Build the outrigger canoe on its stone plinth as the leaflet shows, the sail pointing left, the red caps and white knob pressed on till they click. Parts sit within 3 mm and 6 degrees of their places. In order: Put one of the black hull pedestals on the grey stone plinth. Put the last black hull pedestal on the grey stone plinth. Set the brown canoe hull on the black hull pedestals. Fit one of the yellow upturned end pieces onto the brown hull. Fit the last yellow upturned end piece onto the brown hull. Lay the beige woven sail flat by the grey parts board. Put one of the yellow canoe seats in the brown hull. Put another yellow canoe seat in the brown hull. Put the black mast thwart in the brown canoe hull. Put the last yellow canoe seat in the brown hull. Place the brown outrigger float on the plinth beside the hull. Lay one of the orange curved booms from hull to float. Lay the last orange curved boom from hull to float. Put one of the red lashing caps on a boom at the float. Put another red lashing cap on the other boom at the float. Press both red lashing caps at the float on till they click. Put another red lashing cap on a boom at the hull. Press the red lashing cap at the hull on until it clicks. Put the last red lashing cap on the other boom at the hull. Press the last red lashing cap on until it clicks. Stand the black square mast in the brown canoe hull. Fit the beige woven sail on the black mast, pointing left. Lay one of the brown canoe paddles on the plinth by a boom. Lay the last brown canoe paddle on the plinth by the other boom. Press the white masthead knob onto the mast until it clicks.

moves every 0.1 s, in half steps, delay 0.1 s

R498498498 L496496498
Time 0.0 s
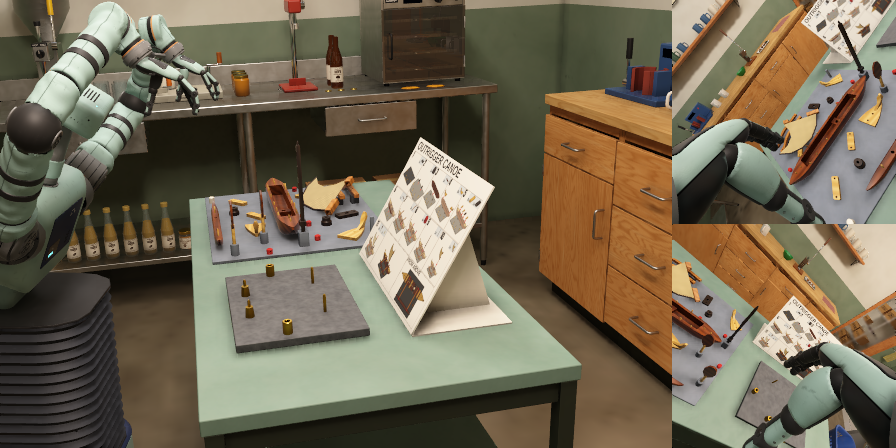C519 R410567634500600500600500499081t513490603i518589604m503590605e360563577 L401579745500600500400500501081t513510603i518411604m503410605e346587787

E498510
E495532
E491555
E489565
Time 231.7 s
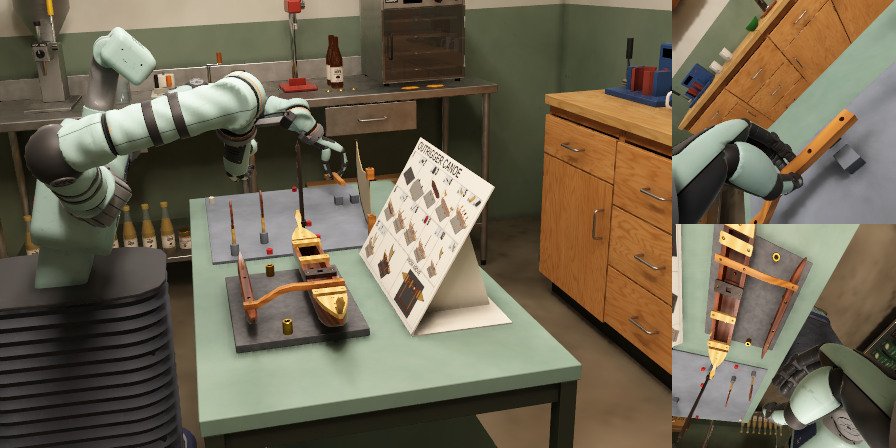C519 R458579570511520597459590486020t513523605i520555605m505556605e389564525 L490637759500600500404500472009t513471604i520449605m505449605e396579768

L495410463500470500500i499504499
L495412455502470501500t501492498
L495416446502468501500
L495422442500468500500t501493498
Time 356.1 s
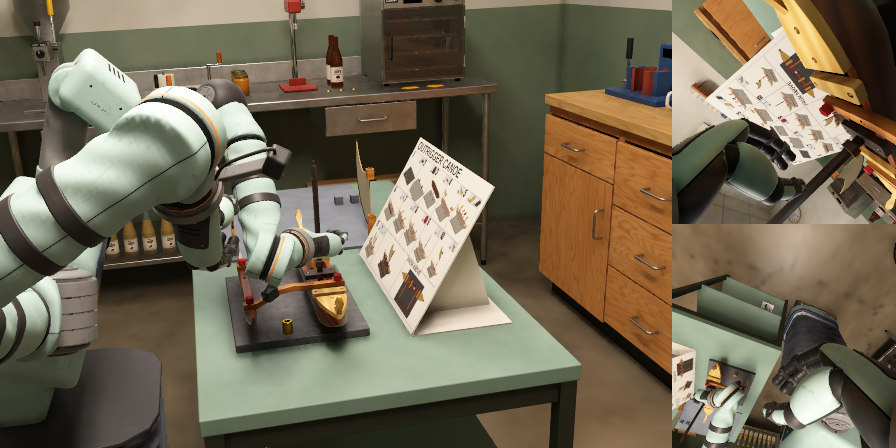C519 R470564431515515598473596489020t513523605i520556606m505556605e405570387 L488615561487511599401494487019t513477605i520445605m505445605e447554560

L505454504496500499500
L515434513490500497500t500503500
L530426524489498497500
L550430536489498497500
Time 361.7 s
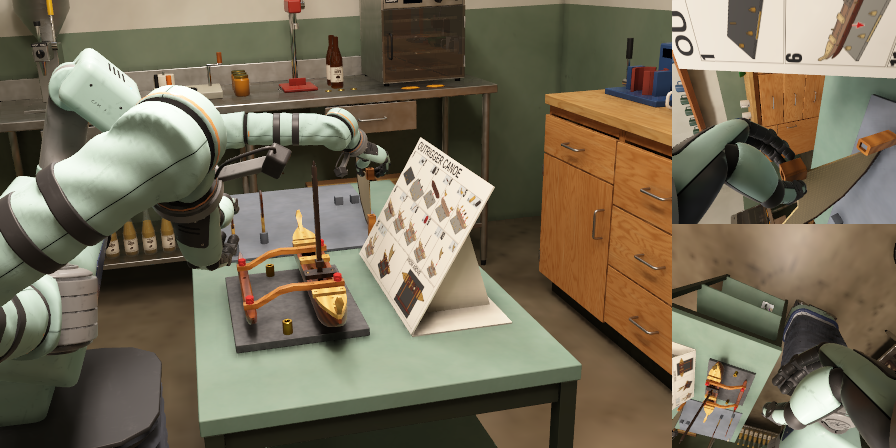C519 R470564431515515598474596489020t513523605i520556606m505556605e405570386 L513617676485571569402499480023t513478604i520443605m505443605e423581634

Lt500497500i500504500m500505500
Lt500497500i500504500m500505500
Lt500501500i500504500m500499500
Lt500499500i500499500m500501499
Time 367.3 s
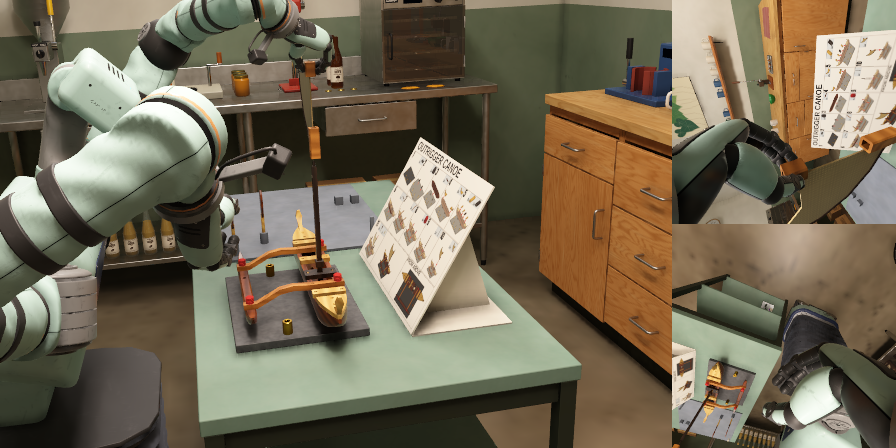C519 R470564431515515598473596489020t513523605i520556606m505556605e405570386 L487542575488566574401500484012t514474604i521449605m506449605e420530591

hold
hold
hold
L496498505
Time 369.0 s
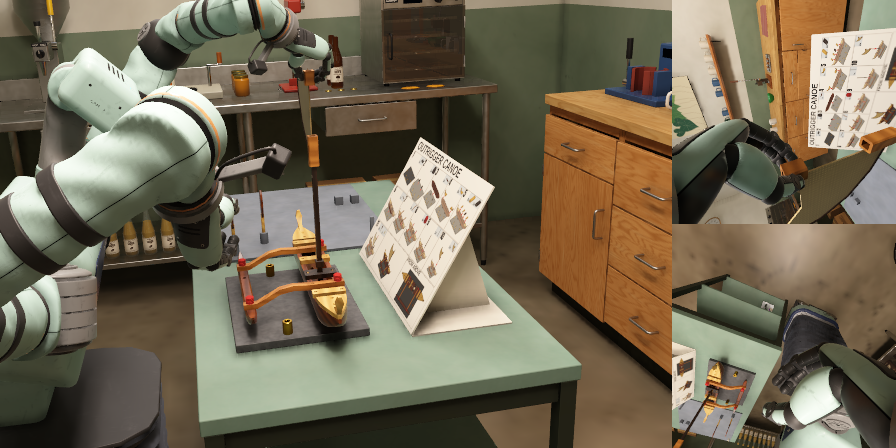C519 R470564431515515598473596489020t513523605i520556606m505556605e405570386 L486546574487566574401500483012t514474604i521449605m506449605e419530592

hold
L497500503
hold
hold
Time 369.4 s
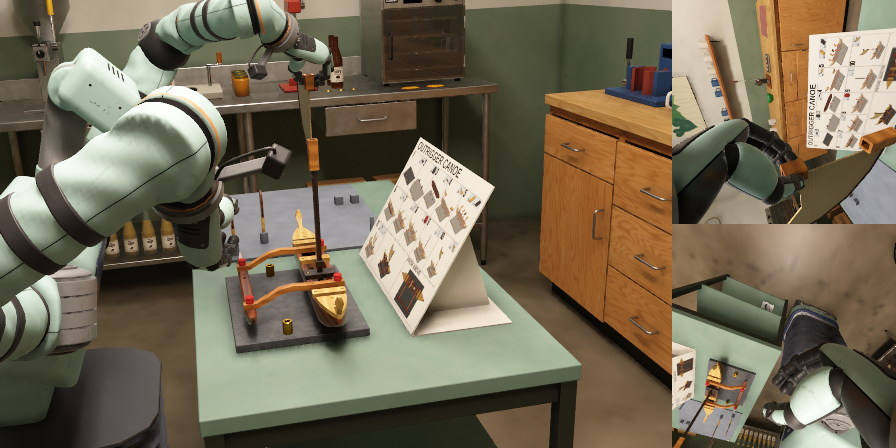C519 R470564431515515598473596489020t513523605i520556606m505556605e405570386 L486547574487566574401500483012t514474604i521449605m506449605e419530592

L498504501
L498512499
L498520501
L498526501
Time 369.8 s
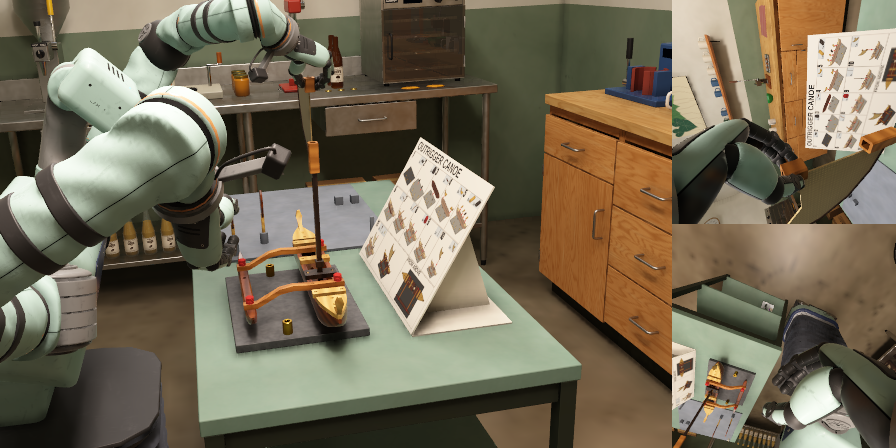C519 R470564431515515598474596489020t513523605i520556606m505556605e405570386 L486548574487566574401500483012t514474604i521449605m506449605e420531593

L496534501
L496542501
L497554503
L498564501e520520516
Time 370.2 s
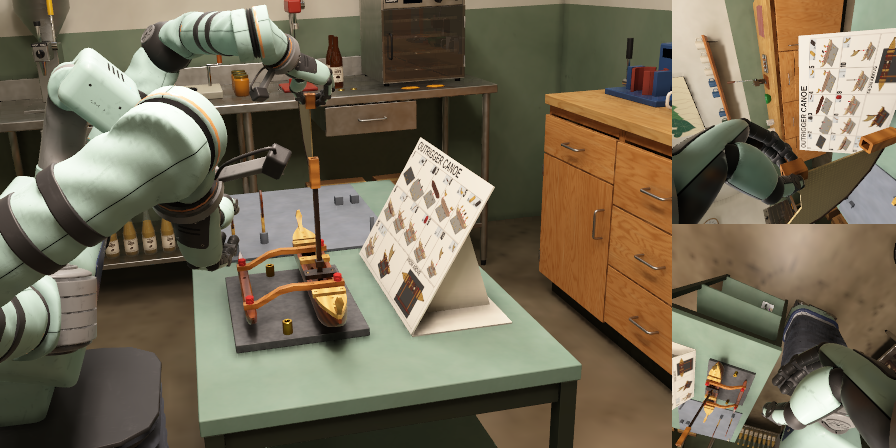C519 R470564431515515598474596489020t513523605i520556606m505556605e405570386 L486558574487566574401500483012t514474604i521449605m506449605e421532595

L498566501
L498562501
L498548501
L498534501
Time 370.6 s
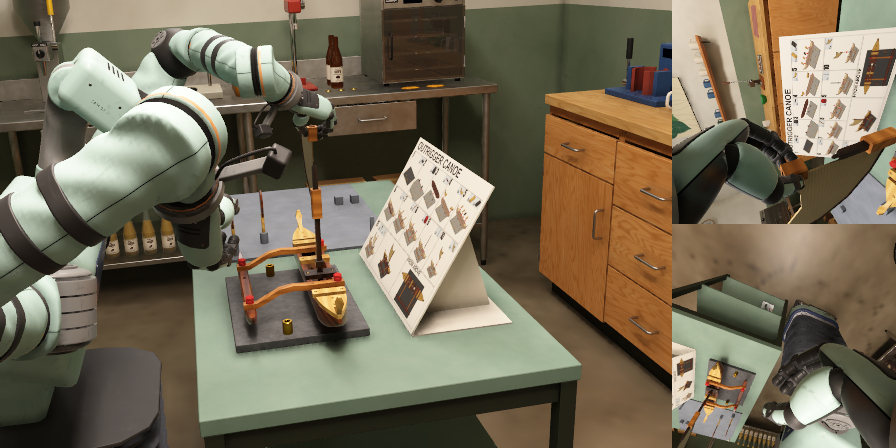C519 R470564431515515598473596489020t513523605i520556606m505556605e405570386 L486571574487566574401500483012t514474604i521449605m506449605e424535597

L496524501
L496514501
L498510501
L498508501
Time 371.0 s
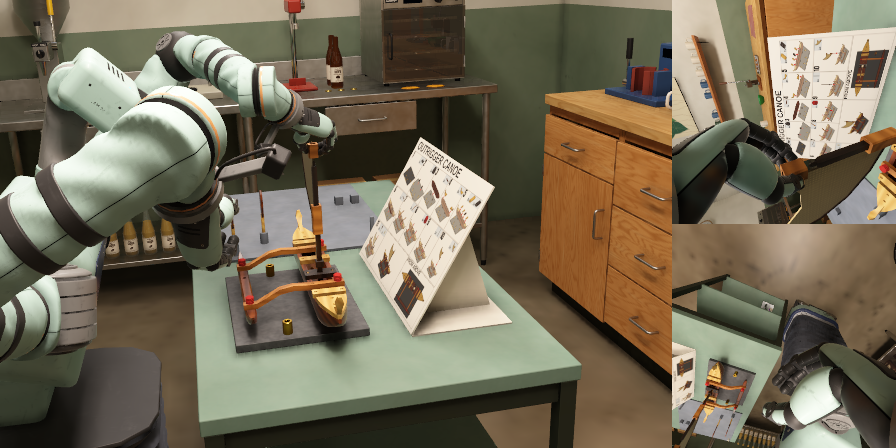C519 R470564431515515598473596489020t513523605i520556606m505556605e405570386 L486578574487566574402500483012t514474604i521449605m506449605e425536598

L497504503t503476490m498515492
L497504503
L498506501
L498506501
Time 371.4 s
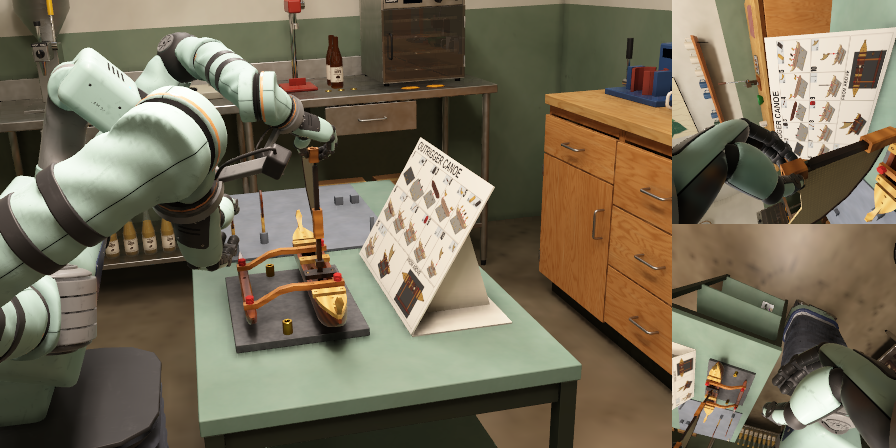C519 R470564431515515598473596489020t513523605i520556606m505556605e405570386 L486580574487566574401500483012t514474604i521449605m507449605e426537598

L498506501
L498506501
L498506501
L497508503
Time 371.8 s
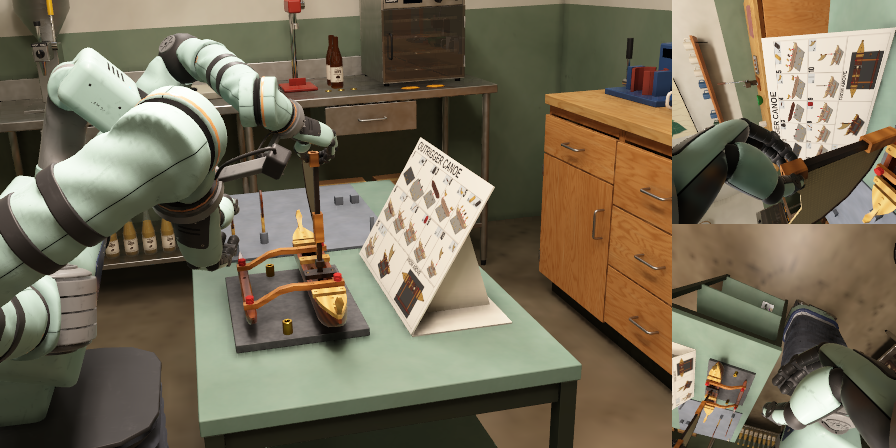C519 R470564431515515598474596489020t513523605i520556606m505556605e405570386 L486581574487566574401500483012t514474604i521449605m507449605e426537598

hold
hold
hold
L499502504
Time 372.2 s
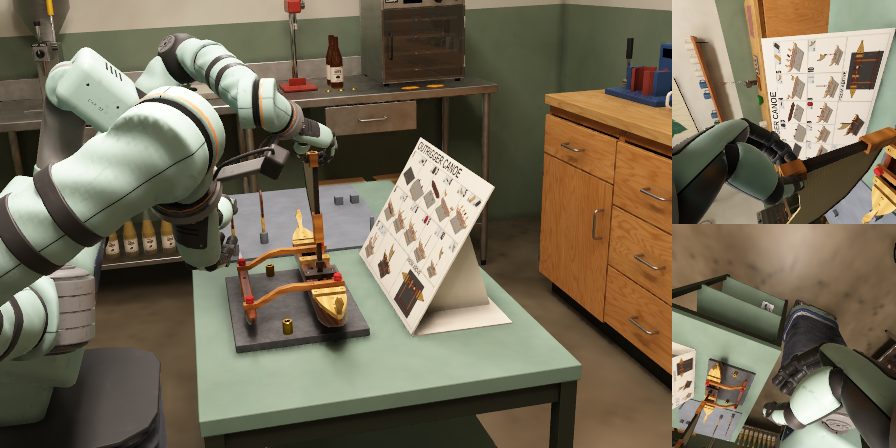C519 R470564431515515598474596489020t513523605i520556606m505556605e405570386 L486582574487566574401500483012t513474604i520449605m506450605e426538598

L497500503
L497498503
L497494503
L497494503
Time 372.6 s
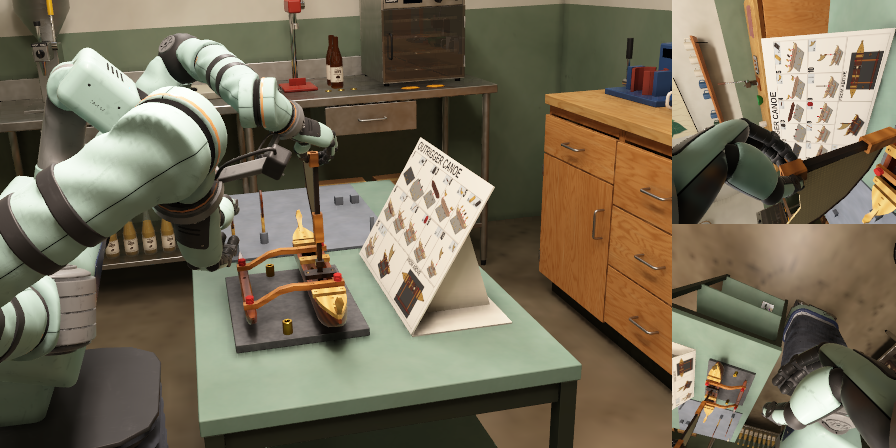C519 R470564431515515598473596489020t513523605i520556606m505556605e405570386 L486581574487566574401500483012t513474604i520449605m506450605e426537598

L497492503
hold
hold
hold
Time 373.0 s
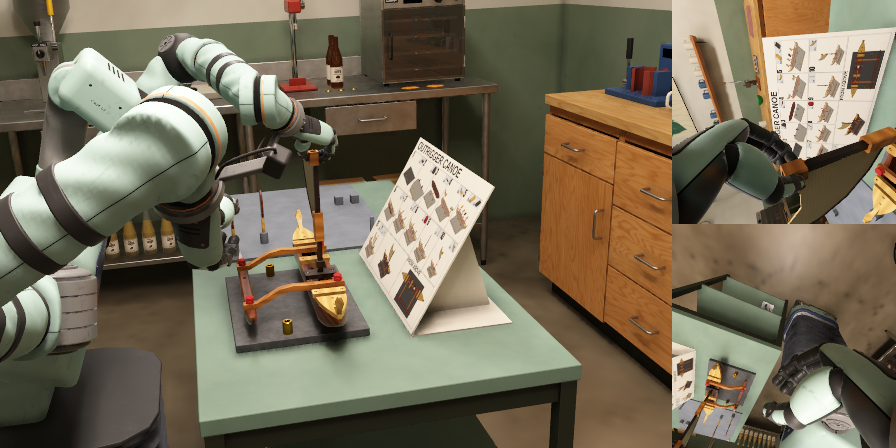C519 R470564431515515598474596489020t513523605i520556606m505556605e405570386 L486581574487566574401500483012t514474604i521449605m506450605e426537598

hold
L501498504499502504500
L503498505498502508500
L501498504496500505500
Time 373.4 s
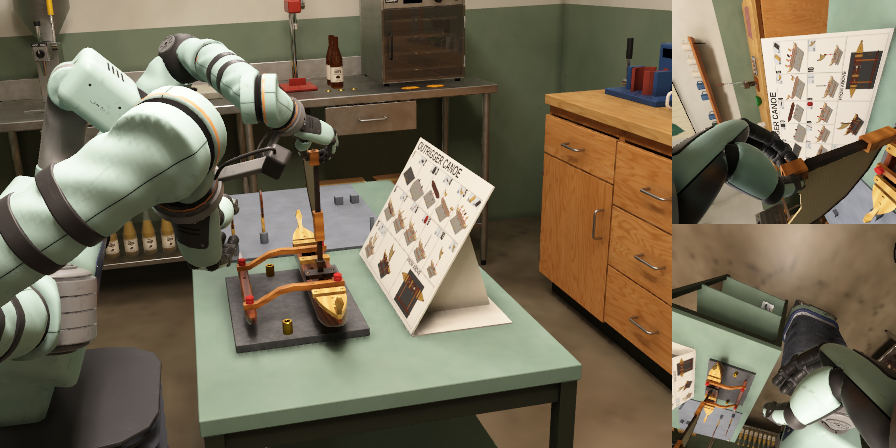C519 R470564431515515598474596489020t513523605i520556606m505556605e405570386 L486581575485566574401497484012t514474604i521449605m506450605e426538598

hold
hold
hold
hold
L498500501
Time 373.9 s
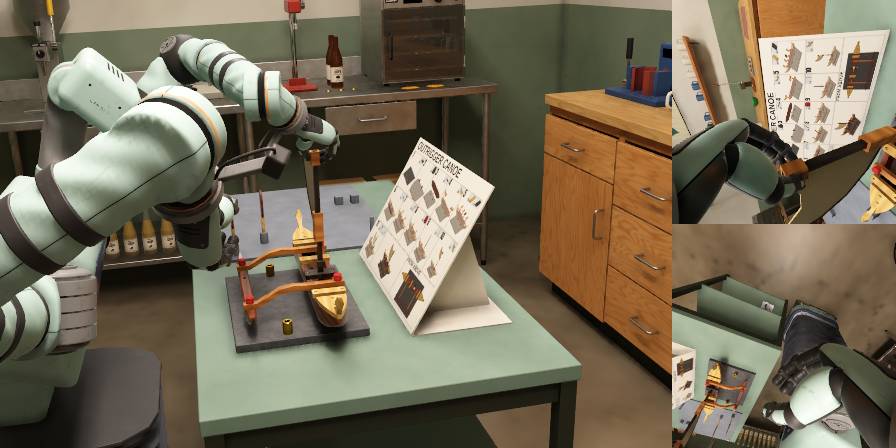C519 R470564431515515598474596489020t513523605i520556606m505556605e405570386 L487581575485567573401496483012t514474604i521449605m506450605e426538599

L498504501
L498506501502498501500
L498506501
L498502501500500500500
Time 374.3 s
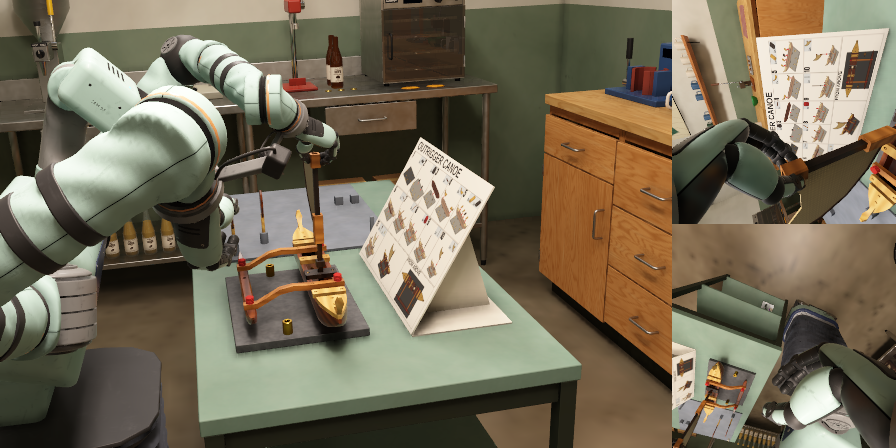C519 R470564431515515598473596489020t513523605i520556606m505556605e405570386 L487582575484566573402496483012t514474604i521449605m506450605e427538598

hold
hold
L496506501
L496514501
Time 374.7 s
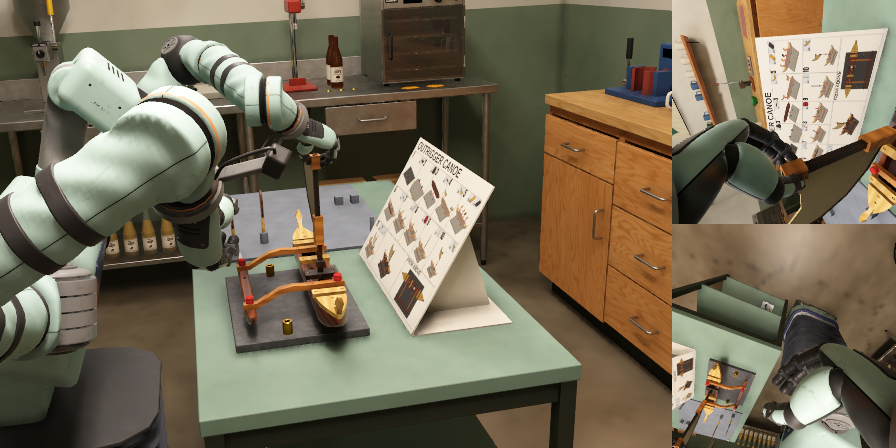C519 R470564431515515598474596489020t513523605i520556606m505556605e405570386 L486583575484566573402496483012t514474604i521449605m506450605e427538598

L498520501
L498524501
L497520503
L497514503498502499500t501475490i498510496m498513494
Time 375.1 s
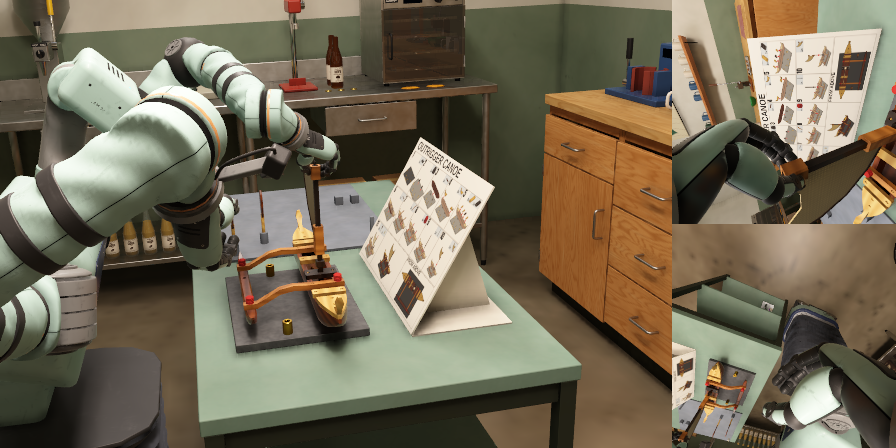C519 R470564431515515598473596489020t513523605i520556606m505556605e405570386 L486588575484566573402496483012t514474604i521449605m506450605e428539598

L496508501e508512507
L496506501e510510503
L498506501e509508498
L498504501
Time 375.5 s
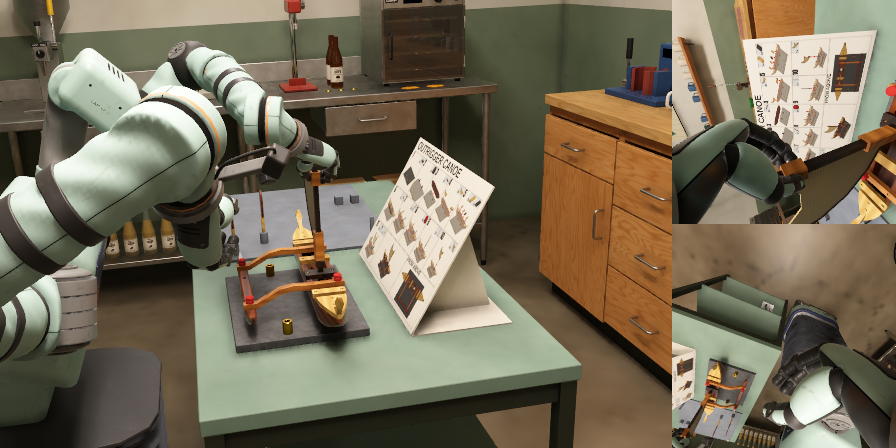C519 R470564431515515598474596489020t513523605i520556606m505556605e405570386 L486590575485567573401496484012t514474604i521449605m506449605e429541599

hold
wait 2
Lt501487496i499506498m499507497
Lt501500500i500501500m500501500
Lt500501500i500499500m500499500
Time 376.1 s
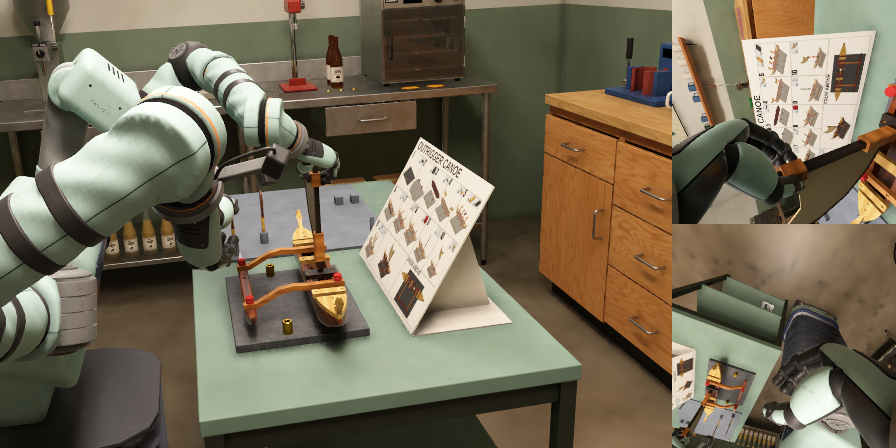C519 R470564431515515598474596489020t513523605i520556606m505556605e405570386 L486591575485567573401496484013t513475604i521449605m505449605e430541599

Lt500501500i500498500m500498500
Lt500501500i500497500m500497500
Lt500502500i500497500m500497500
Lt500505500i500494500m500493500
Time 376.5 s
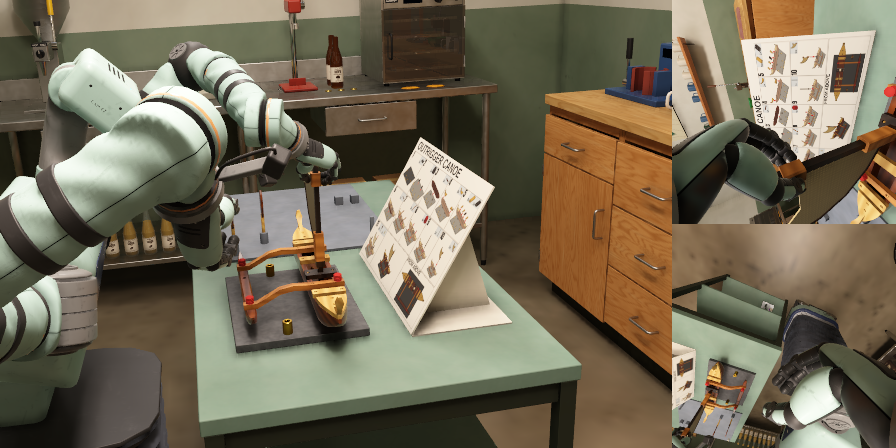C519 R470564431515515598473596489020t513523605i520556606m505556605e405570386 L486591575485567573401496484018t513477604i521446605m505446605e430541599

L498496501t500504500
Lm500496500
hold
L498490501
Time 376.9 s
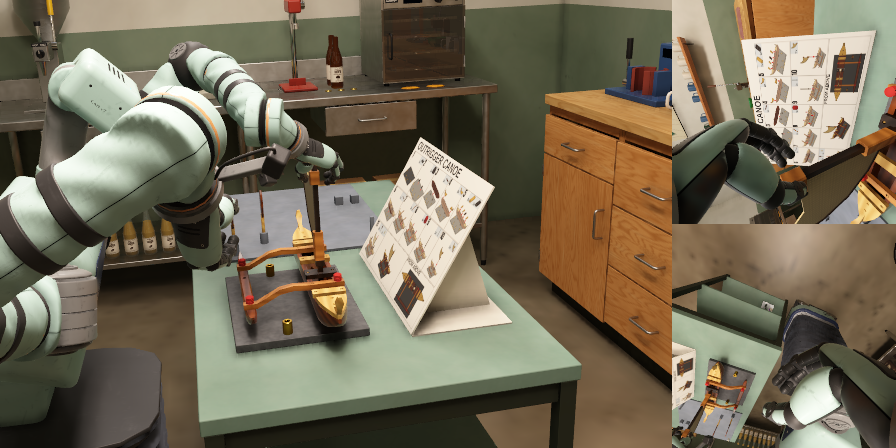C519 R470564431515515598474596489020t513523605i520556606m505556605e405570386 L486591575485567573401496484028t513481604i521441605m505440605e430541599

L498474501i499500500
L498454506t500498500m500501500
L499436510t500492499i499503500m500504499
L500440535495498496500t500498500i500501500m500502500
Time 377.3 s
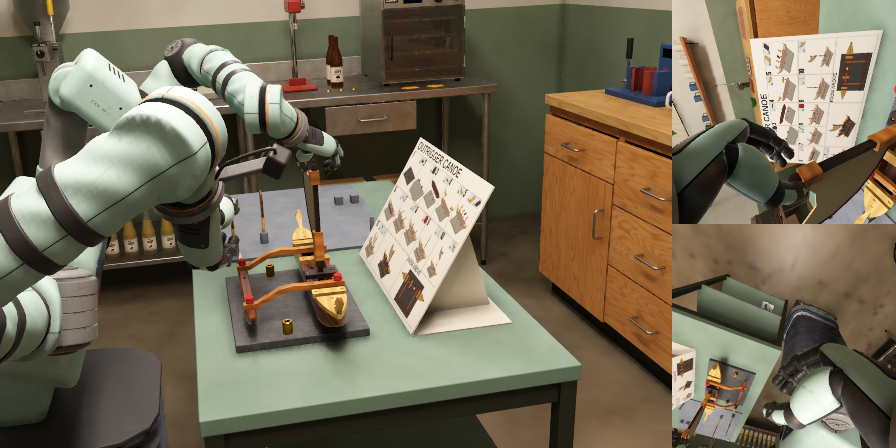C519 R470564431515515598473596489020t513523605i520556606m505556605e405570386 L487582575485567573401496484025t513479604i520441605m505442605e427539600

L501468573489498497500t500495499i500502500m500503499
L484490587485500495500t501487497i500506499m500507498
L451498573483500495500t500499500i500501500m500501500
L428496537485498495500t500505501m500498501
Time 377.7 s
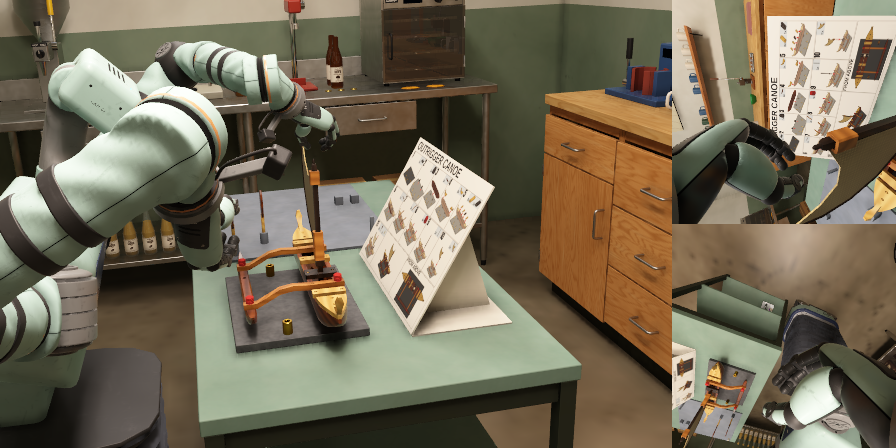C519 R470564432515515598473596489020t513523605i520556606m505556605e405570386 L482579591487575565401497484011t513470603i520445605m505447604e416543616

L425494499489498497500t499508502
L437494479490498499500e471494512
L458496479492498500500
L476500489t500501500
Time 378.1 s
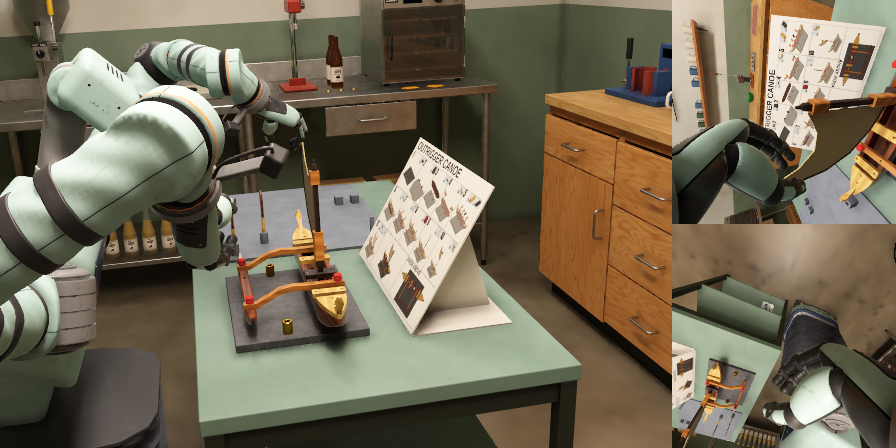C519 R469564431515515598474596489020t513523605i520556606m505556605e405570386 L470578589489580559401499483021t513477605i520443605m505443605e409542620

L489500497
hold
hold
hold
hold
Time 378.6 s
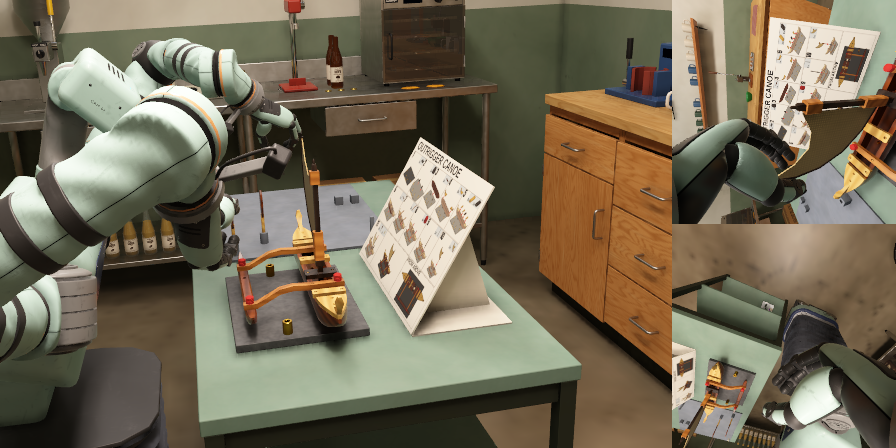C519 R470564431515515598473596489020t513523605i520556606m505556605e405570386 L468579588488580558402498483022t513478605i520443605m505443605e408541620

hold
B495506500
B487517500
L489496507498500499500 B480528500
B473537500
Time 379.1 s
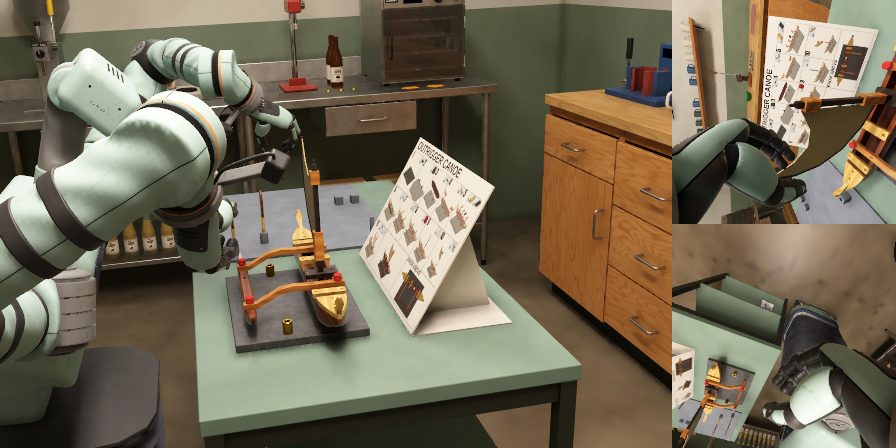C519 R468565432514515598473596490020t513523605i520556606m505556605e401570389 L467579589488580559402497483022t513478605i520443605m505443605e404542623

B468544500
B466547500
B467545500
B470541500
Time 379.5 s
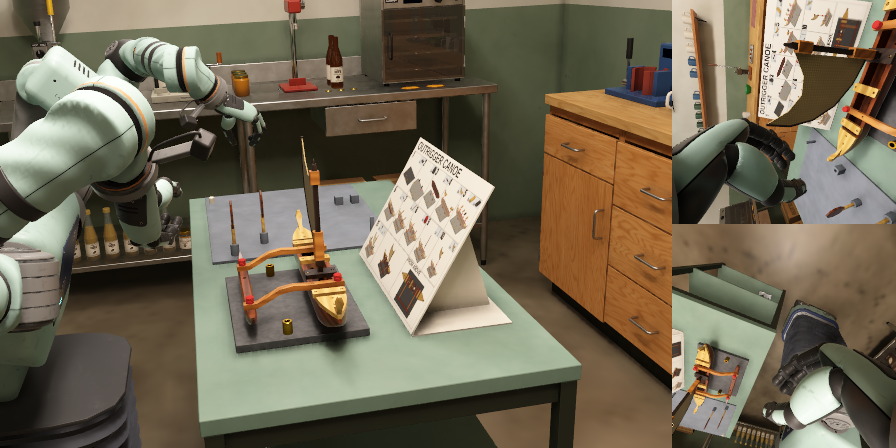C519 R449563450515515598474596489020t513523605i520556606m505556605e384570404 L448578606488581558402498483022t513478605i520443605m505443605e387542638

B475534500
B482525500
B490513500
hold
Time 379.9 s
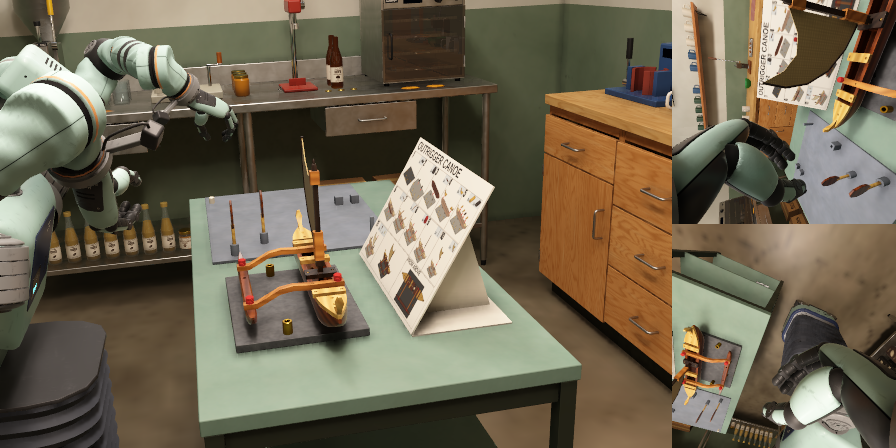C519 R435563463515515598474596489020t513523605i520556606m505556605e370570418 L433578620488581558402498483022t513478605i520443605m505443605e373542651

hold
hold
hold
hold
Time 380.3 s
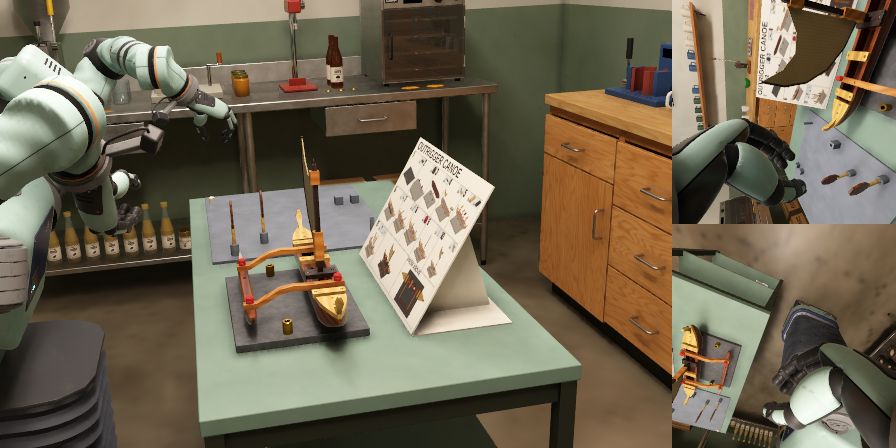C519 R436564462515515598473596489020t513523605i520556606m505556605e370570418 L434579618488580558402497483022t513478605i520443605m505443605e373542651

hold
hold
hold
L506500523494500498500
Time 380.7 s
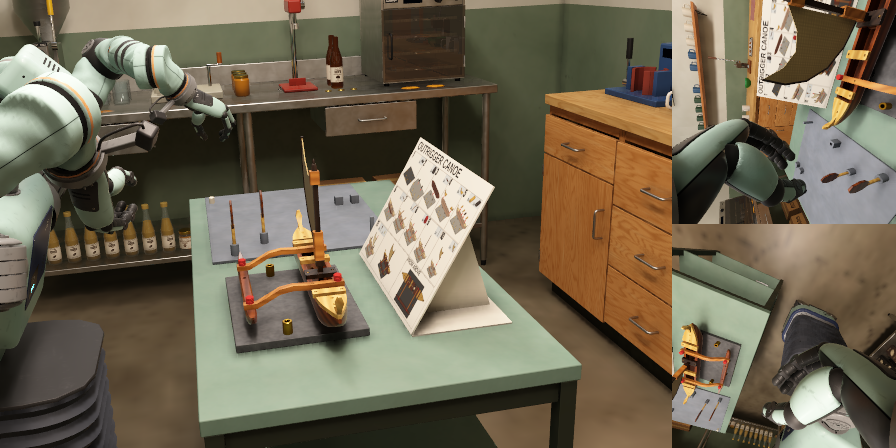C519 R435564463515515598474596489020t513523605i520556606m505556605e370570418 L433578619488581558402498483022t513478605i520443605m505443605e373541651

L510504551489500497500
L514514577481498494500
L520526594476498495500
L523538599475498494500
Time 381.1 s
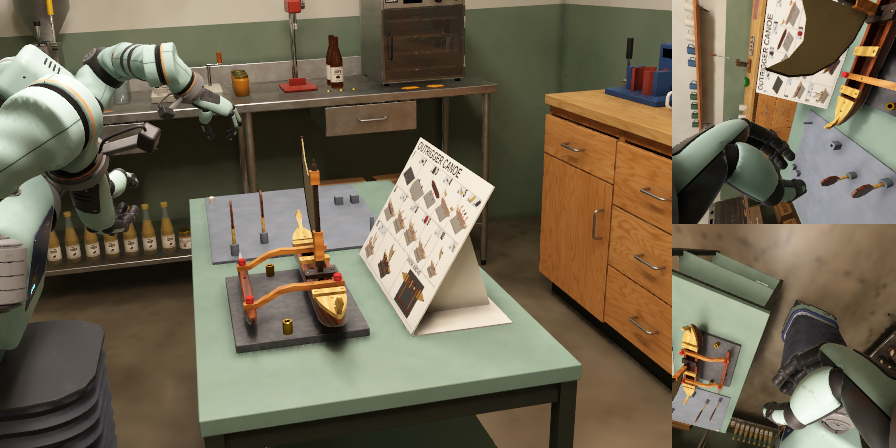C519 R435564462515515598474596489020t513523605i520556606m505556605e370570418 L437581631490587549402498482022t513478605i520443605m505443605e367553662

L524544595475498493500
L523546590475498493500
L521550590475498493500
L520558587475498493500
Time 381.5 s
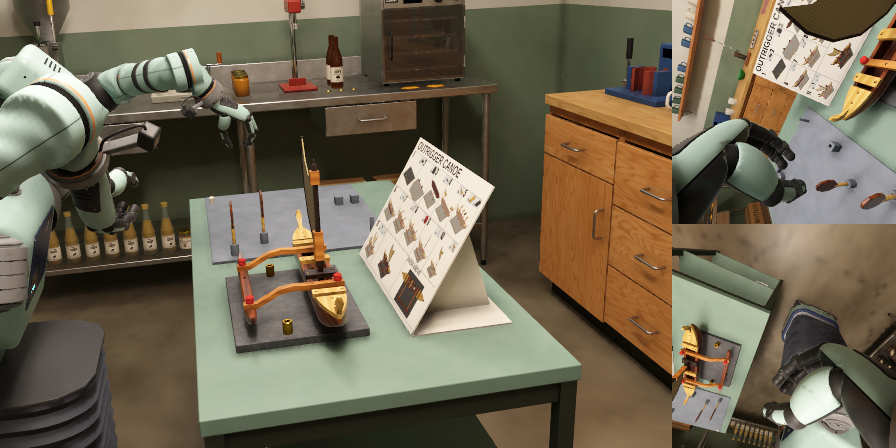C519 R435564463515515598473596489020t513523605i520556606m505556605e370570418 L442591649493594533402499481022t513478605i520443605m505443605e360562670

L520566581475498494500
L518574572473498494500
L515580561473498492500
L510576545479500494500
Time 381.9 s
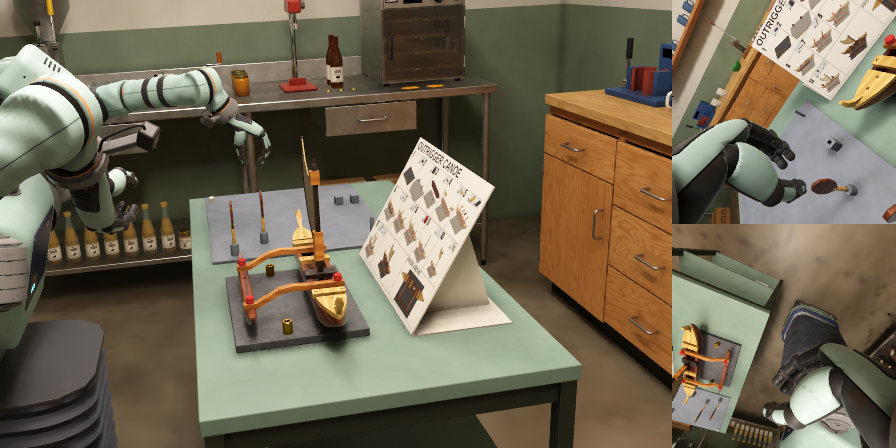C519 R435564463515515598474596489020t513523605i520556606m505556605e370570418 L446606666496599513402499479022t513478605i520443605m505443605e353570673

L504568528483500495500
L501552511
L499536502496498499500
L499516498498500499500
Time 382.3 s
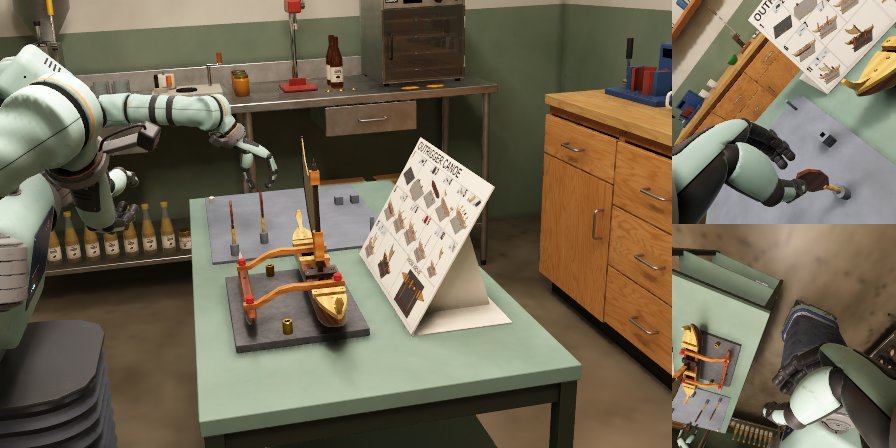C519 R435564463515515598474596489020t513523605i520556606m505556605e370570418 L448622673499600501402500479022t513478605i520443605m505443605e352574675

L499502498
hold
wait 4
L499496498
hold
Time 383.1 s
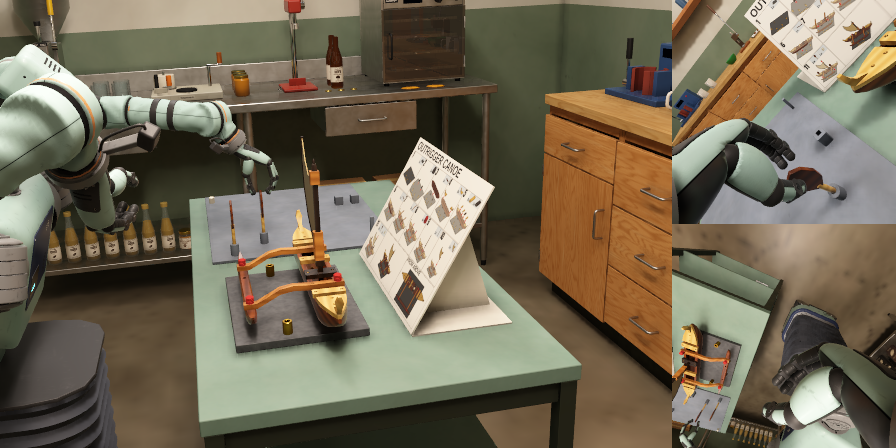C519 R435564463515515598474596489020t513523605i520556606m505556605e370570418 L448624673500600500402500479022t513478605i520443605m505443605e352574675

hold
hold
L497514503
L494530505500498500500
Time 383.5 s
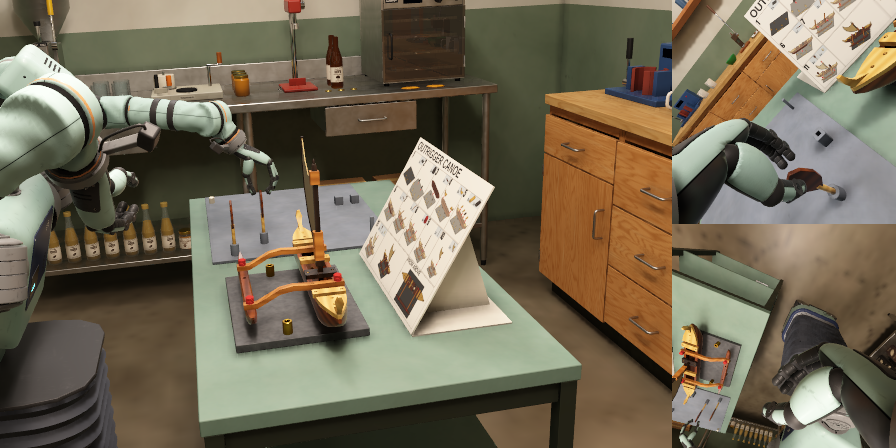C519 R435564463515515598474596489020t513523605i520556606m505556605e370570418 L448624672500600500402500479022t513478605i520443605m505443605e352574675

L495532503
L498528501
L498522499
L496514499
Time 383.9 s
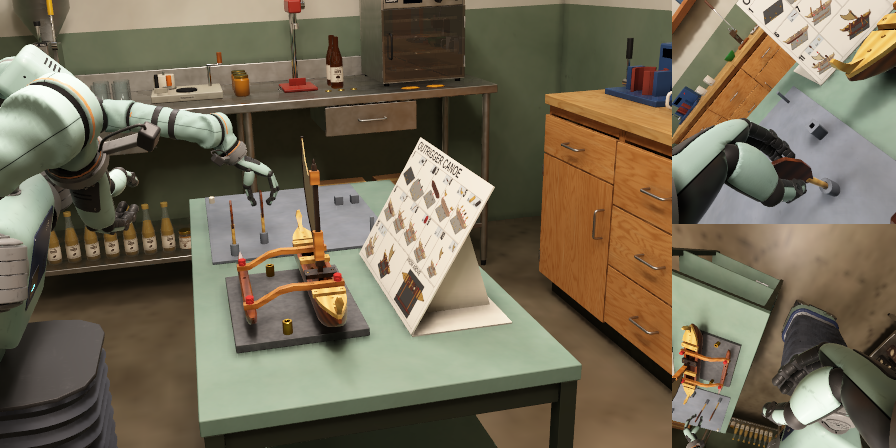C519 R435564463515515598474596489020t513523605i520556606m505556605e370570418 L448632673500600500402500478022t513478605i520443605m505443605e352575675

hold
hold
Lt500497500i500502500m500503500
Lt500494500i500504500m500505500
Lm500505500
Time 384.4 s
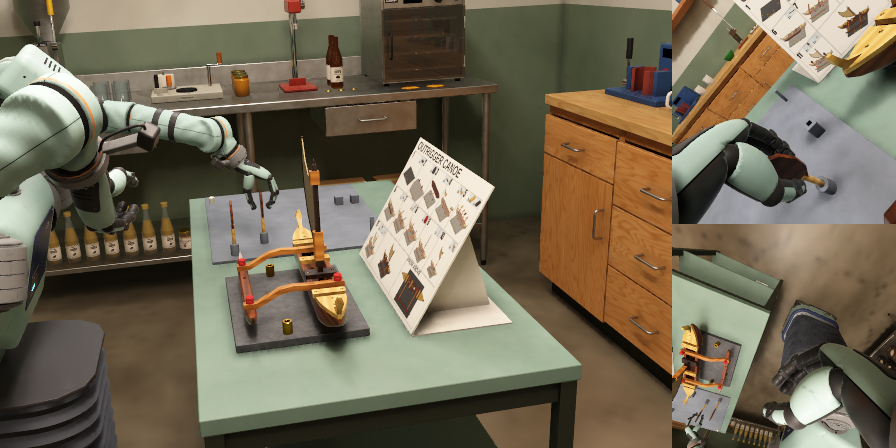C519 R435564463515515598474596489020t513523605i520556606m505556605e370570418 L448633673500600500402500478021t513478605i520444605m505444605e352575675

Lt500495500i500504500m500505500
Lt500495500i500504500m500505500
L498498499t500495500i500504500m500505500
Lt500495500i500504500m500505500
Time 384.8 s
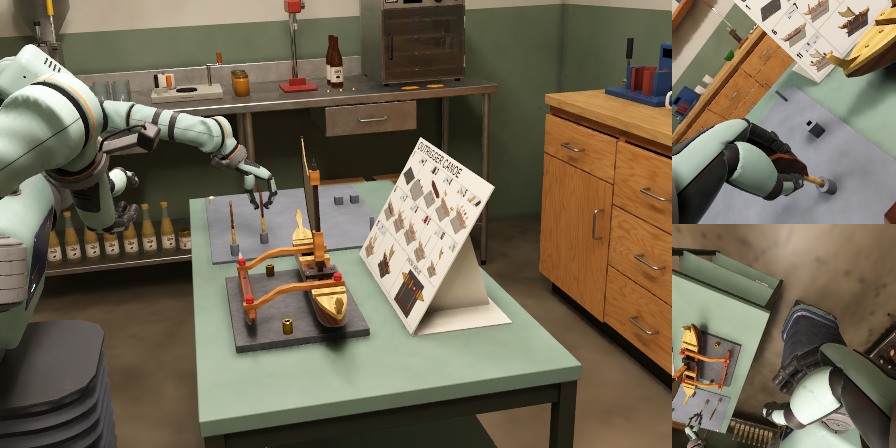C519 R435564463515515598474596489020t513523605i520556606m505556605e370570418 L448633673500600500402500478009t513471605i520449605m505450605e352575675

Lt500495500i500504500m500505500
Lt500499500i500505500m500503500
Lt500497499i500501500m500502499
Lt501492497i499501499m500503498
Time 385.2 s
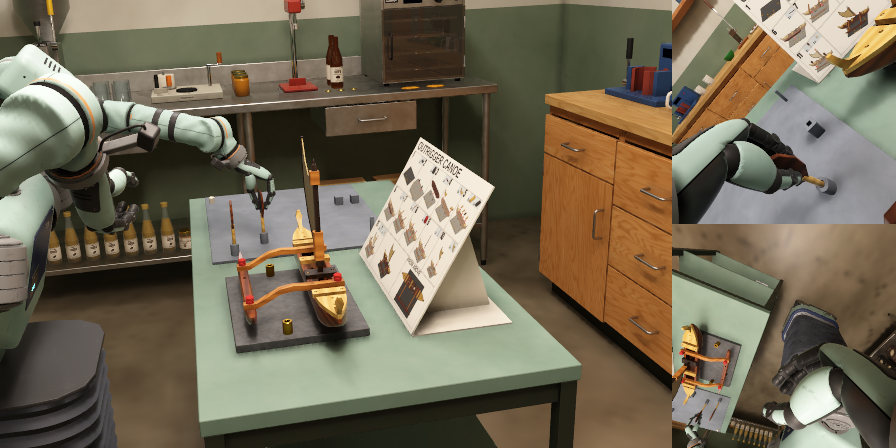C519 R435564463515515598474596489020t513523605i520556606m505556605e370570418 L448633673500600500402500478002t513469605i520453606m505455606e352575675

Lt501487495i499502498m500504497
Lt501487495i499504498m499505497
L498492499i499505498m499506497
L498488499t500490496i499506498
